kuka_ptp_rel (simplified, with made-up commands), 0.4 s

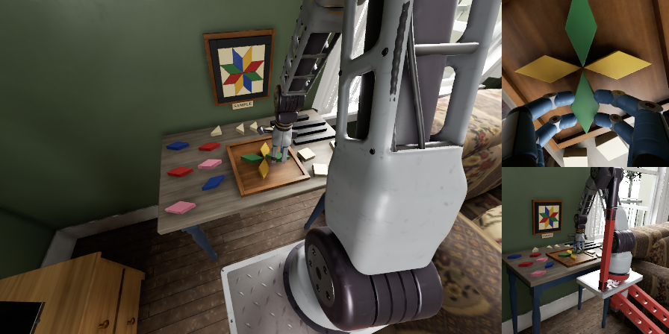R joints 11 27 126 1 26 13, 729 -79 43, 1 0 -100, 91 -41 1, 25, tips 18 -21 131, 18 19 131, -18 20 132, -18 -20 131. Torso joints 354. Camera 305 167 541, 62 -19 -76, -29 -96 0

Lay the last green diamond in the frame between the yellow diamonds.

PTP_REL {A1 -0.11, A2 2.39, A3 0.17, A4 0.09, A5 -2.56, A6 0.02}
GRIP(9.4)
